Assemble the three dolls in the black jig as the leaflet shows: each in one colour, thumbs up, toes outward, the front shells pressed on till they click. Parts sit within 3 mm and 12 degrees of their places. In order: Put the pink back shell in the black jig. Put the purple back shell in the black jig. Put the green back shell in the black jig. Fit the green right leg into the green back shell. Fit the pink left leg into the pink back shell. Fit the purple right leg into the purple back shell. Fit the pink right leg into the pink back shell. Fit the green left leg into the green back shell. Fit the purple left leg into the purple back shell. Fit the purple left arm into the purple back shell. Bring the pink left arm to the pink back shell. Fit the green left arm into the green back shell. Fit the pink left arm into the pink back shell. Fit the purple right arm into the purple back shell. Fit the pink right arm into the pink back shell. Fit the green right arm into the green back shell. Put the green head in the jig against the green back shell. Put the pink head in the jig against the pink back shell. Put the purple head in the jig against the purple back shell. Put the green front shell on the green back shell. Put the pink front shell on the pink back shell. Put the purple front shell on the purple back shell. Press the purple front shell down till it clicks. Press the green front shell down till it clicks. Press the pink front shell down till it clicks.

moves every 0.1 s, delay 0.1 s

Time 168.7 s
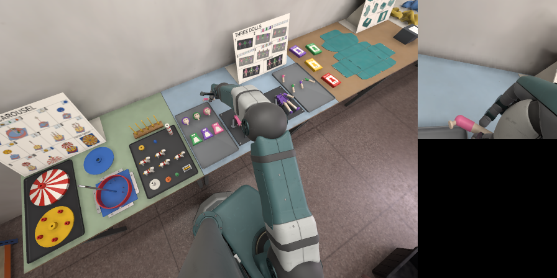C565 R501678399473596503512500599003t515534624i516560625m507545564e532577298 E553566

R500500500 B506500497
B507500497
Rt500503500 B508500497
B509500497
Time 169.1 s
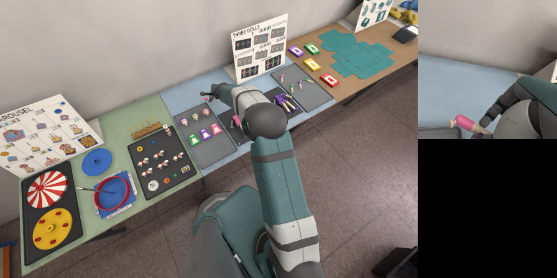C565 R501678399473596503512500599004t516533624i516560625m507545564e532577298 E553566

B510500496
B511500496
B511500496
B511500496
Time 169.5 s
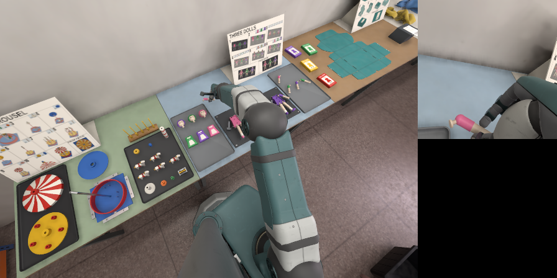C565 R501678399473596503512500599004t516534624i516560625m507545564e533577298 E553566

B511500496
B510500496
B509500496
Rt500504499 B508500497
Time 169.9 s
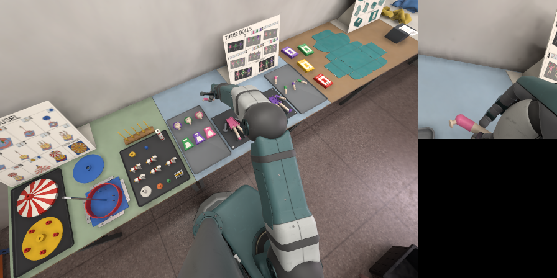C565 R501678399473596503512500599004t516534624i516560625m507545564e532577298 E553566

B508500497
B506500498
B505500498
Ri500498499
